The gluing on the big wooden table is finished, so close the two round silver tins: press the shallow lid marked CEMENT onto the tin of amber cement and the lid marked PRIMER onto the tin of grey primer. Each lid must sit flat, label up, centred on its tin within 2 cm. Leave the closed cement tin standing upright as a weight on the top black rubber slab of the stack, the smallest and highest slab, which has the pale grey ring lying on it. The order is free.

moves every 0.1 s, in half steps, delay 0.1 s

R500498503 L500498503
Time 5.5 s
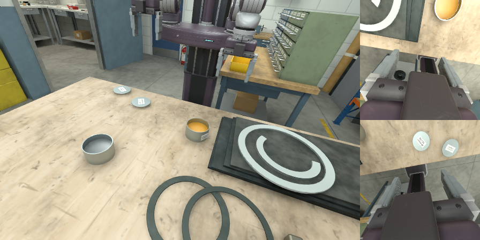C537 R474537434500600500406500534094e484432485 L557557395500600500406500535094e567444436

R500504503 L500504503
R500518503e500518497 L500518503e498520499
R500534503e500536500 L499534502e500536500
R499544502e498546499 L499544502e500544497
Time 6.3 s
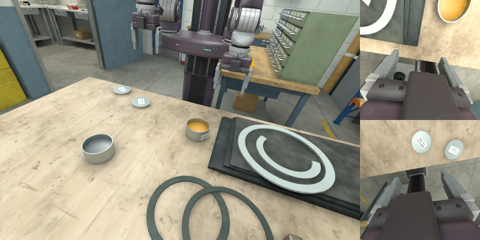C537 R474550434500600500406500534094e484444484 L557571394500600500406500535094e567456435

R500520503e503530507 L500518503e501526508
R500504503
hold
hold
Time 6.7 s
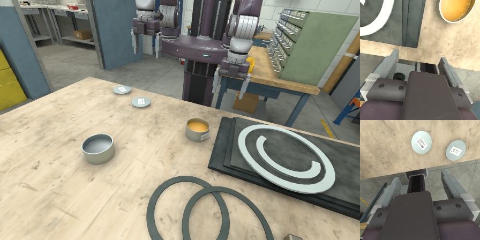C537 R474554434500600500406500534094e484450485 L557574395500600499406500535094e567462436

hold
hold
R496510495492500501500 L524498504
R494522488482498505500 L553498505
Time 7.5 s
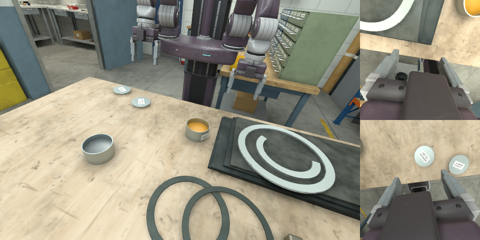C537 R471562429495598479405502532094e483451484 L574575396499600500406500535094e575461437

R484542481465496512500 L527498504
R482542487464496514500
R483542496464496514500
R487542501464496514500 L500498503500500500500
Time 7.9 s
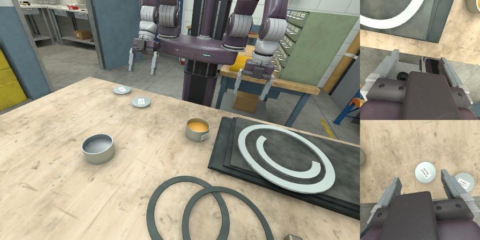C537 R468572425488588454404502528094e481456479 L579575396500600500406500535094e579460437

R491544506464498514500
R492548514465498515500
R494554523468496511500
R495558531471496509500
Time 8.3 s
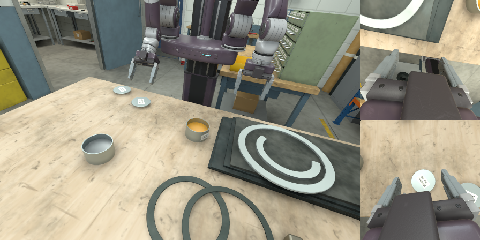C537 R466583427482572433403500526094e477469469 L580574396500600500406500535094e579460437

R499550533482498505500
R502538528
R501520516499500502500
hold
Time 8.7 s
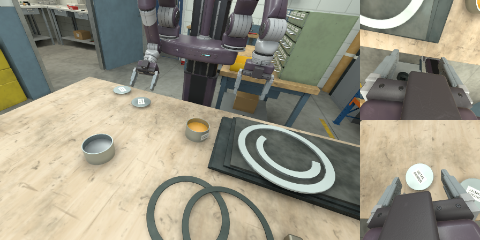C537 R466593432482564425403501524094e471488462 L579574396500600500406500535094e579460437

R500500503
hold
hold
hold
R500496503
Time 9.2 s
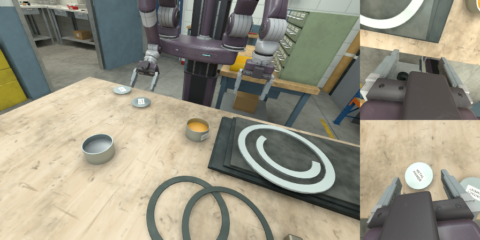C537 R466593432481564425403500524094e470489461 L579574396500600500406500535094e579460437

L499498504
hold
hold
hold
R501518498
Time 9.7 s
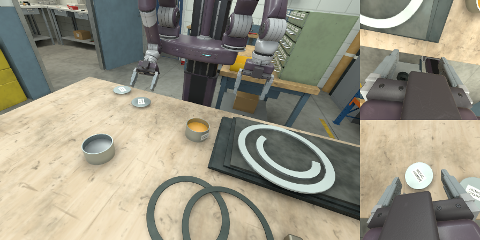C537 R466593433481564425403500524094e470489461 L579574397500600500406500535094e579460437

R505536493500502500500
R506544492500504500500
R507546490500504500500
R502534487
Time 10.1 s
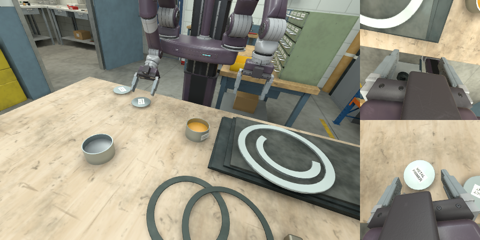C537 R467600431480564426403500526094e472496458 L579574397500600500406500535094e579460437

R500520483500502500500
R495508479
R493500478
R493498478
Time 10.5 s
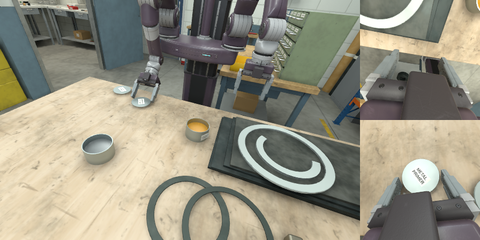C537 R466605426479564426404500527094e474501455 L579574397500600500406500535094e579460437

R494498481
R497498490
R498498499
hold
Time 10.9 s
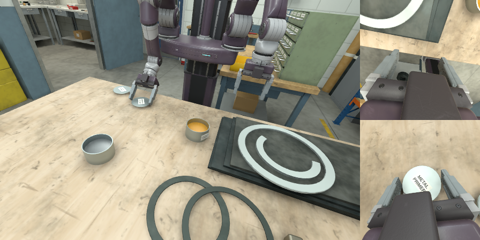C537 R465606422479564426404500527094e474501454 L579574397500600500406500535094e579460437

R499498502498500499486
hold
hold
hold
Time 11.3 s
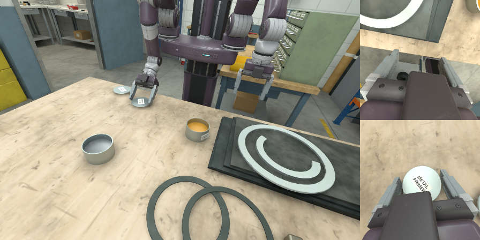C537 R465605422479564426404501527092e473501454 L579574397500600500406500535094e579460437

R500496500
R499478492
R496458478
R490450452500498500500
R481446426500496500500
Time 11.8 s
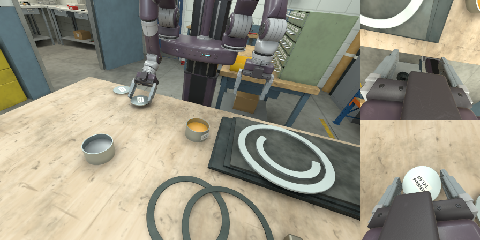C537 R465601419479564426404501527092e474496456 L579574397500600500406500535094e579460437

R478448413
R477450408500498500500
R478460406
R478470402
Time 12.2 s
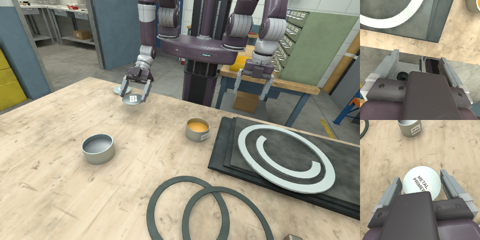C537 R461590401481564425403500525092e474485457 L579574397500600500406500535094e579460437

R477480401
R477488401500498500500
R477492401
R475492400
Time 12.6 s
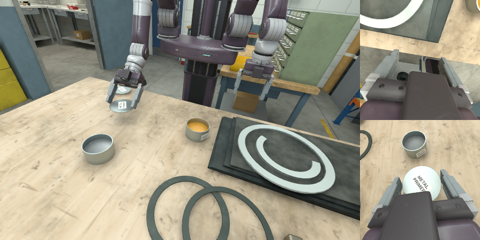C537 R456586378481564425403500524092e474487452 L579574397500600500406500535094e579460437

R475492400
R477494401
R476494405
R477494411497498500500
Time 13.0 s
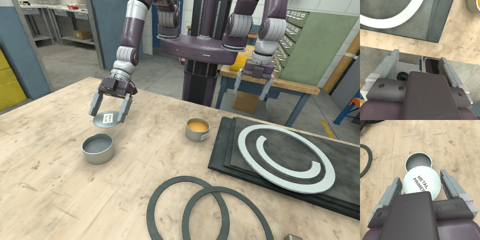C537 R451585354482564426403500524092e473498445 L579574397500600500406500535094e579460437

R482494431
R488496455
R495496479
hold
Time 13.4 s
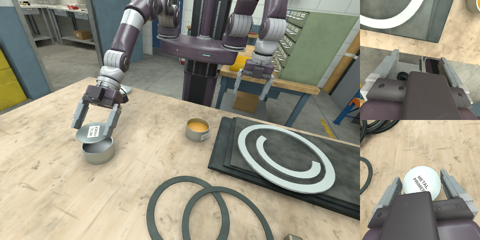C537 R448584338482564425403500524092e471511440 L579574396500600500406500535094e579460437

R499500504
hold
hold
hold
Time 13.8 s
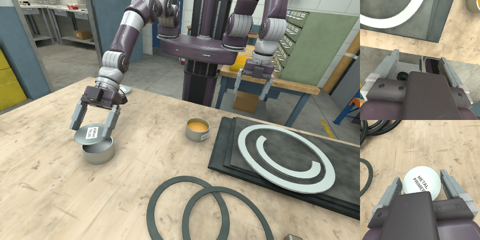C537 R448584337482564425403500523092e471512440 L579574397500600500406500535094e579460437

hold
hold
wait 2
R503516510
R505534513
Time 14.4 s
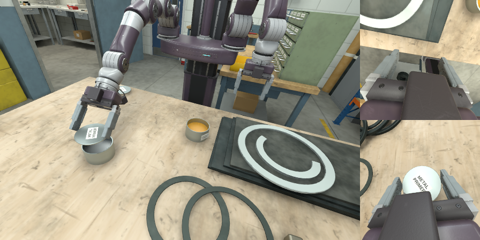C537 R448584337482564425403500523092e471513440 L579574397500600500406500535094e579460437

R506536512
R504528508e502530504 Le501502496
R503522507e500530503
R501516506e500524503 Le500504500
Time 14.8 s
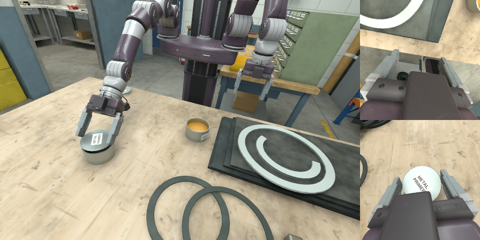C537 R449592339482564425403500523092e472517440 L579574397500600500406500535094e579460437

R499514504 L500496503
R499514504
hold
R501510506 L499500502
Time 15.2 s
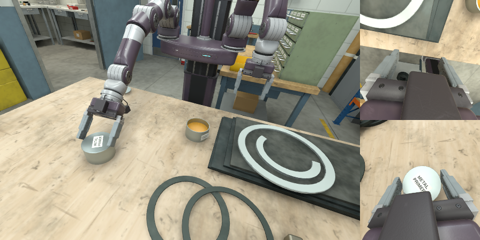C537 R449594339482563424403500523092e472521440 L579574397500600500406500535094e579460438

hold
hold
R500504503503500500510
R500498507
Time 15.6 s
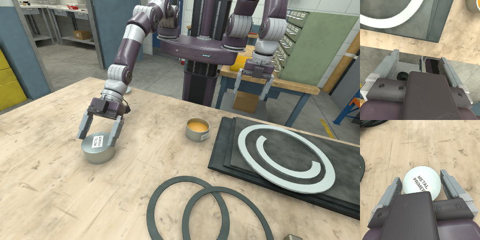C537 R449594339482563424403500523092e472521440 L579574397500600500406500535094e579460437

R505488521
R510476539
R512458550
R510444556
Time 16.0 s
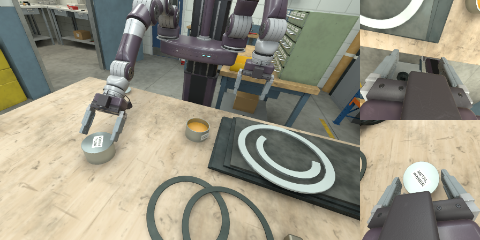C537 R450592345482564425403500523094e472514442 L579574396500600500406500535094e579460437

R503458576503502500500
R496480597507504497500
R490496605507506497500
R488506608508508499500
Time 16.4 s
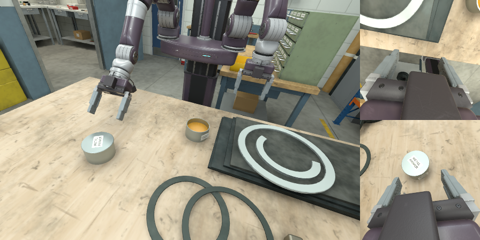C537 R450584362481565427403500525094e472496449 L579574397500600500406500535094e579460437

R486510610508508499500
R488510611507508500500e489462529 Le497500500
R488510611507508500500
R488512608507508500500
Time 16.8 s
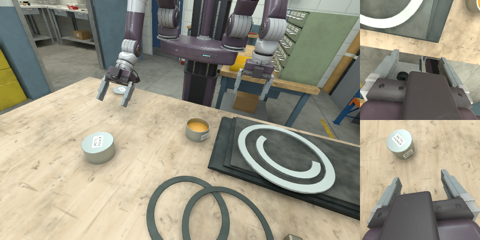C537 R447586386477569431405499531094e470486457 L579574397500600500406500535094e579460437

R488512608508508503500
R488510611508508503500
R486508610508508503500
R486510610507508505500
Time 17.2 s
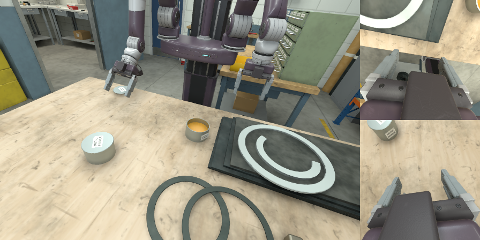C537 R444589410472572436407496536094e468481465 L579574397500600500406500535094e579460437

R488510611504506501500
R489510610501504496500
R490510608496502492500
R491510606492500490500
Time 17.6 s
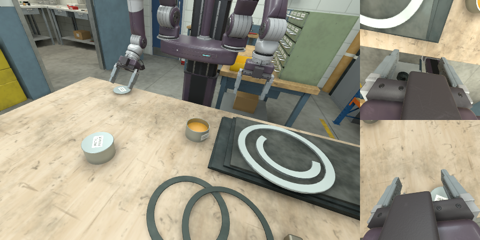C537 R441591434471573438408496539094e461479473 L579574397500600500406500535094e579460437

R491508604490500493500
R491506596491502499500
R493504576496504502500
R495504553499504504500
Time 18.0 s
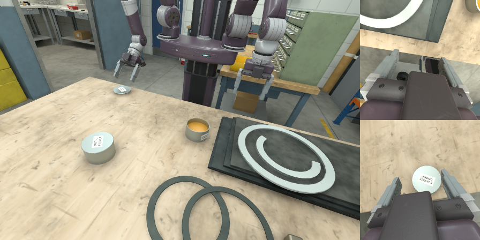C537 R438593455474570434408502539094e447483489 L579574397500600500406500535094e579460437

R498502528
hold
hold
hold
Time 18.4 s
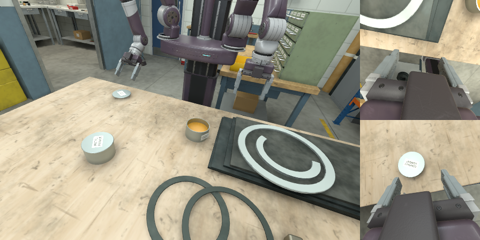C537 R438593460472569434408501540094e444485495 L579574397500600500406500535094e579460437

hold
hold
R506504485502500501500
R510508465502498501500
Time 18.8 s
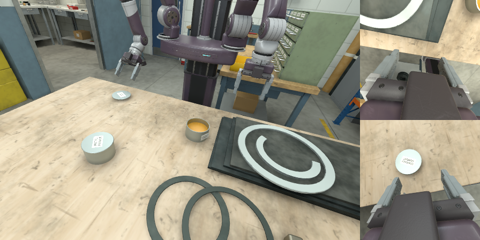C537 R437593460471570434409501541094e444485495 L579574397500600500406500535094e579460437

R513510450
R513512443499498502500
R512510452
R509506467
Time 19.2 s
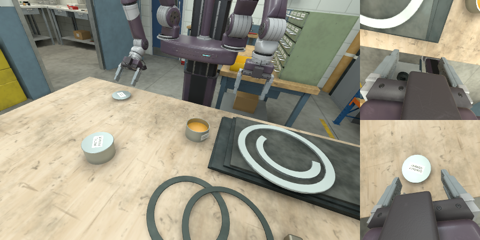C537 R440596448472570434408500539094e449487484 L579574397500600500406500535094e579460437

R504502483
hold
hold
hold
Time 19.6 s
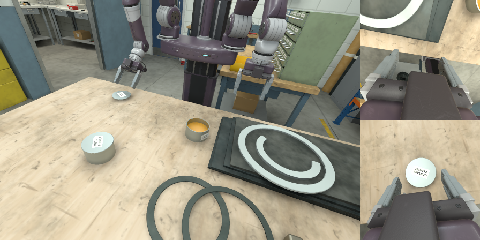C537 R441597445472570434408500539094e452488479 L579574397500600500406500535094e579460437

R498518499
R497538493500498500500
R495538487
R491528484
